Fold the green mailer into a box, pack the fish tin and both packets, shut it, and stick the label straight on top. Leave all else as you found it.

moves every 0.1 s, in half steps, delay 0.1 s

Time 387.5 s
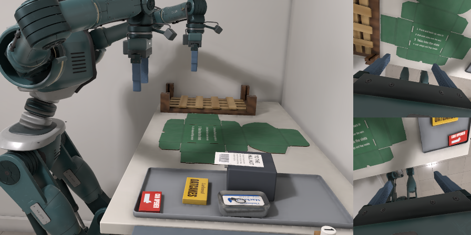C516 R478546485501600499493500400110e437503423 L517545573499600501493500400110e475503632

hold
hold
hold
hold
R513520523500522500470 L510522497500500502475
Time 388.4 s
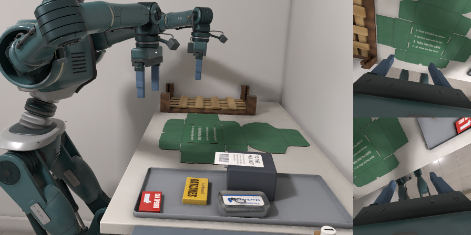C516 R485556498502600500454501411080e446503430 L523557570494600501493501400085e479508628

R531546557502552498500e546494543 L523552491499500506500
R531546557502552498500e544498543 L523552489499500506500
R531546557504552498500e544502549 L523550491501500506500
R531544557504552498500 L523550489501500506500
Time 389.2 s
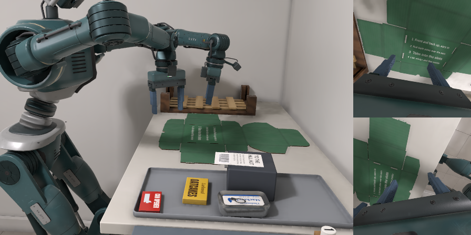C516 R497574521505600500407505464080e466504452 L532578566484599501493500400085e484520615

R529546557502554498500 L523550491501500506500
R531546555502554498500 L523550491501500506500
R531542553504548498500 L521548491501500506500
R518526532502530498500 L513530494
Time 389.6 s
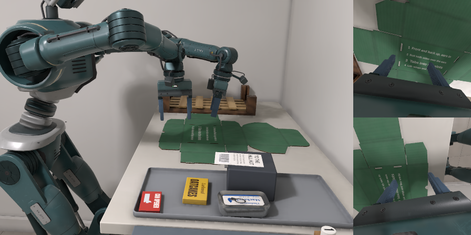C516 R504584533506600499400506502080e472509466 L537588564479598502493500400085e486527604

R505510511 L506510497
hold
hold
R502524504 L504522501
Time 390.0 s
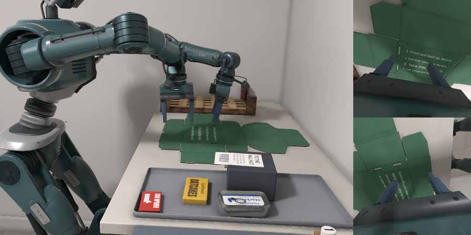C516 R504585534507600499400507507080e473510468 L538590564479598502493500400085e486528603

R505550507e508518515 L506544501
R505558509500502500500e510526519 L506550499
R503550508e508526513 L504540500
R500540504 L502530500
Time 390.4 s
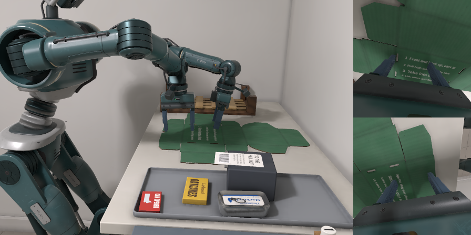C516 R505597536507600499401507508080e475515471 L539600564479598502493500400085e486533599

R496528500 L498522500
R483512494 L483514492
R468504486 L466514486
R459502481 L453514482
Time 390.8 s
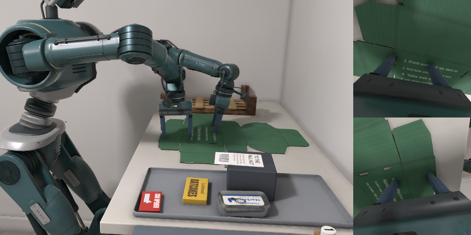C516 R501600534507600499401507508080e475516469 L535600563481598501493500400085e486534603

R462500483 L451514482
R476502489 L466514488
hold
hold
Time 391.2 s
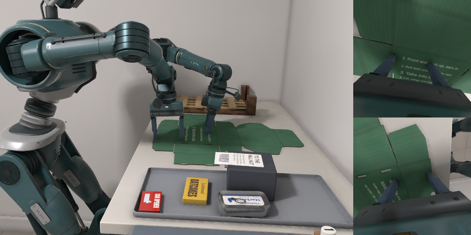C516 R496600533507600499401507508080e474515466 L531600561481598502493500400085e486533607

hold
R500504500
R500506500
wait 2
R492492515500498500500 L496520499
R482480531 L498526500
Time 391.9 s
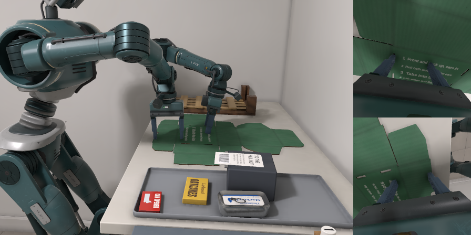C516 R495599534507600499400507507080e474515467 L531600561480598502493500400085e486533607

R479486539500498500500 L500528500
R482504536500498500500
R493520525
R503524510
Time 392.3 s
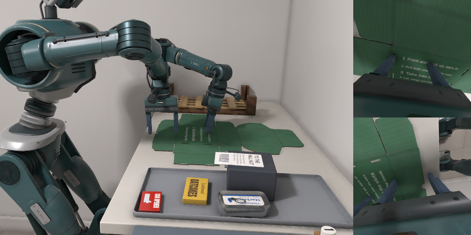C516 R491599541507600499400507506080e475515473 L531600561480598502493500400085e486533606

R512518501 L498528500500502502500
R520508498 L496528500
R526504497 L494528501500504502500
R526502497 L492528501
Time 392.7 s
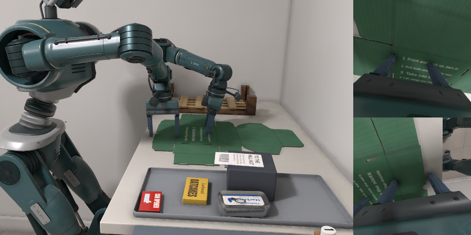C516 R493601541506600499400506506080e476516473 L531600561480598502493500400085e486533607

R518500500 L492528501500506502500
R514494500
R516486500
R518478500
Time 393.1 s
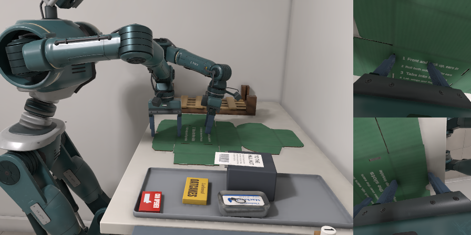C516 R494600541505600499400505505081e476516473 L531600561481598502493500400085e485533607

R520472500
R524470499 L490528501
R530470498e496478499
R532470498
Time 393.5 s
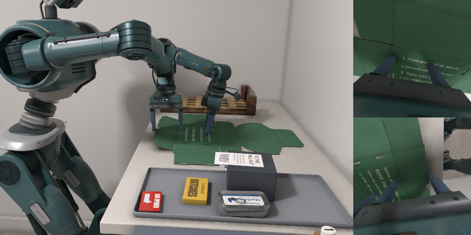C516 R496594541505600499400505505080e475513473 L531600561482598502493500400085e485533608

R524482499
hold
R502500500
hold
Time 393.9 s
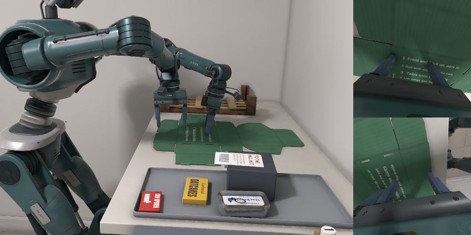C516 R499592540507600499400507506080e475512472 L531600561482598502492500400085e486533608

R500500498
R491498479500498500500 L494528501500502502500
R479498462 L498526500500500500500
R473512481 L500526500
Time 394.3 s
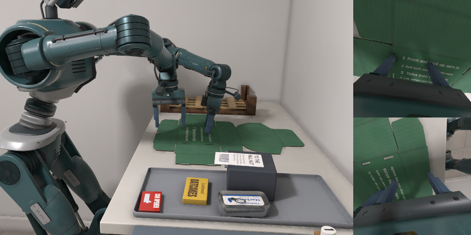C516 R496591536507600500400507505080e473510468 L531600561483598502492500400085e485533608

R477530513
R483540528
R491538525
R499534512
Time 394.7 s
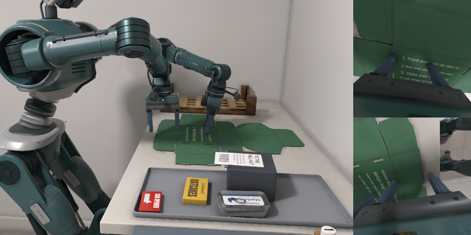C516 R492598540507600499400507505080e475514472 L531600561482598502492500400085e485533608

R506528503500500502500
R512516501 L498526500500502502500
R518506500 L496526500
R524504499 L492526501500504502500
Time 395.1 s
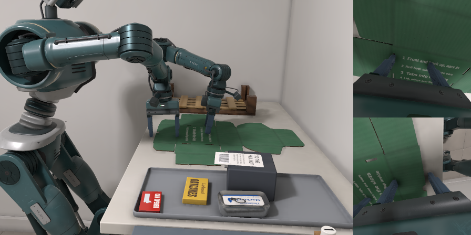C516 R493601541506600499400506505080e476516473 L531600561482598502492500400085e485533608

R526502499
R520498500 L490526501500506502500
R516494500
R518486500
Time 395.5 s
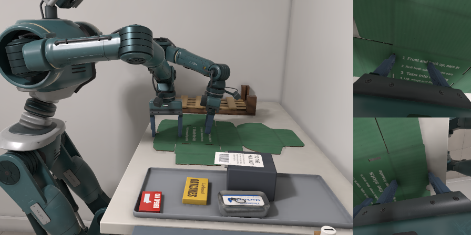C516 R495601540505600499400505504082e476517473 L531600561484599501491500400085e485533609

R520478500 L490526501501504506500
R522474499
R524470501
R530470500 L488526499
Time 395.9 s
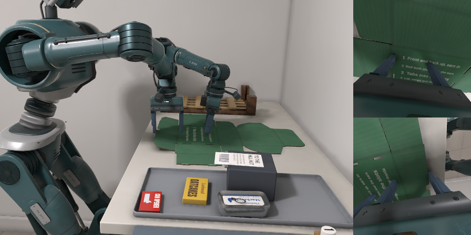C516 R496595540504600499400504504082e475514472 L531600561484599502491500400085e485533609

R532472500
R528482501 L488526501501504506500
hold
hold
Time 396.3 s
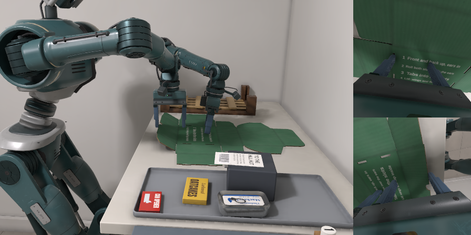C516 R498592540504600499400504504082e475513472 L531600561484599502491500400085e485533609

hold
R495512489 L494526501501500506500
R475526475e493492473 L500526500501496506500
R475540465
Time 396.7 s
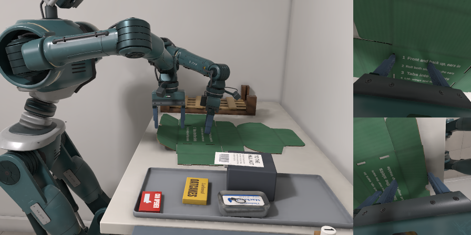C516 R495594538506600499400506505080e474513470 L531600561483599501492500400085e485533609

R494546467
R513532478 L494526503500502504500
R523508493500500498500 L492526501500506504500
R524480499501500488500 L490526501
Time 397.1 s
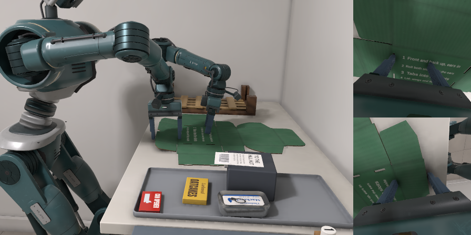C516 R496600533507600499400507505081e474515466 L531600561483598502491500400085e485533608

R522460501499500476500
R528450501498500466500
R532448500499502462500 L490526501500504504500
R538450499499502460500
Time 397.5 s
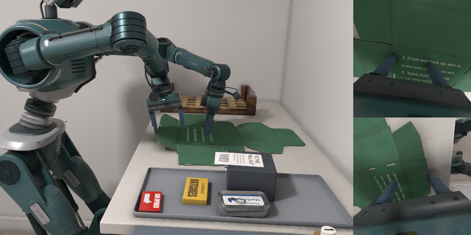C516 R499591533527596499404527504081e472507466 L531600561484599502491500400085e485533609

R546452498499502462487e489460507
R552460498498502466500e491468509
R556470497499500474482e495482507
R562490496498500486500
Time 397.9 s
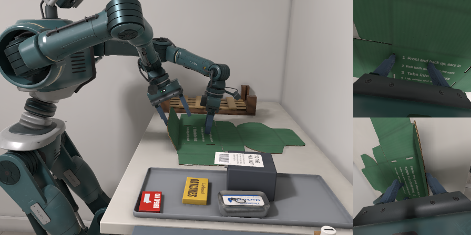C516 R508582533548587498413548504063e470501467 L531600561484599502491500400085e485533609

R566510496500502496493
R560532497500502504500
R552544496499500508500 L492526501
R546544496499500510500 L494526501501502506500
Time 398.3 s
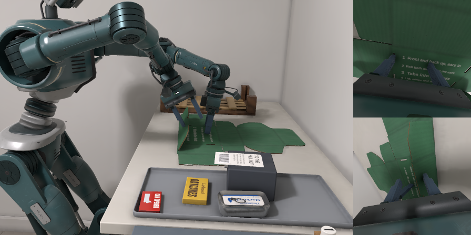C516 R519587532547588498412547504055e472506468 L531600561483599502491500400085e485533609

R542542497500500514500 L496526500500500504500
R536542498501500512500 L498526500500498504500
R536548498501500506500 L500528500
R528542497 L500528500501498506500
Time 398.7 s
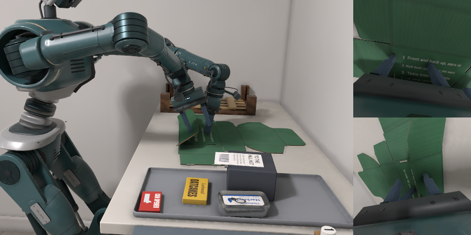C516 R524590532539592499408539503056e474511470 L531600561483599502492500400085e485533608

R522542495 L498528500
hold
hold
hold
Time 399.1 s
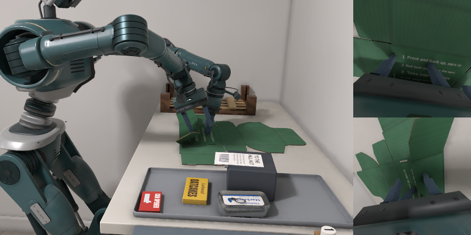C516 R525591532539592501408539503056e474511469 L531600561483599502493501400084e485533607

hold
hold
hold
R517536494494506501500
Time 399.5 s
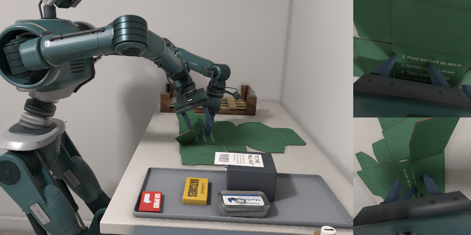C516 R525591532539592502408539503056e474512469 L531600561483599502493501400084e485533607

hold
hold
R515534492
hold
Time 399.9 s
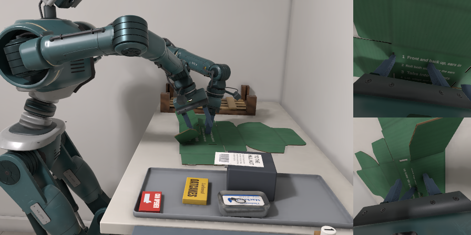C516 R525591533540592502408540503056e474512469 L531600561483599502493501400084e485533607

hold
hold
hold
R515532490498506502500
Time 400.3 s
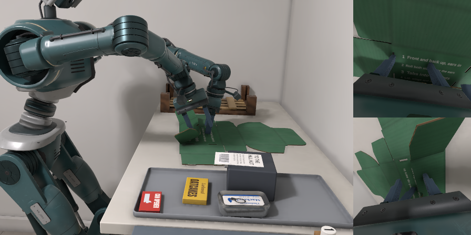C516 R525591533540592503408540503056e474512469 L531600561483599502493501400084e485533607

R513532488506506503500
R513530488512506502500
R511522489514504500500
R509518491514504500500
